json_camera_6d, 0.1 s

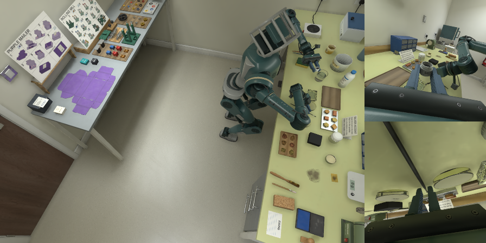R 887 -72 1505, 61 70 37, 63 -71 32, 13. L 923 -356 1475, 12 90 -42, -99 14 2, 24. Base. Camera 2184, -8 -47 -88
{"right": {"position": [0.887, -0.072, 1.505], "rotation": [-0.484, -0.039, 0.874, 0.628, -0.711, 0.316], "gripper": 0.013}, "left": {"position": [0.923, -0.356, 1.475], "rotation": [-0.075, -0.414, -0.907, -0.990, 0.139, 0.019], "gripper": 0.024}, "base": [0.000, 0.000, 0.000]}

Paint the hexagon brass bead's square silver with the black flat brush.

{"right": {"position": [0.887, -0.071, 1.507], "rotation": [-0.484, -0.039, 0.874, 0.628, -0.711, 0.316], "gripper": 0.013}, "left": {"position": [0.923, -0.356, 1.475], "rotation": [-0.075, -0.414, -0.907, -0.990, 0.140, 0.019], "gripper": 0.000}, "base": [0.000, 0.000, 0.000]}
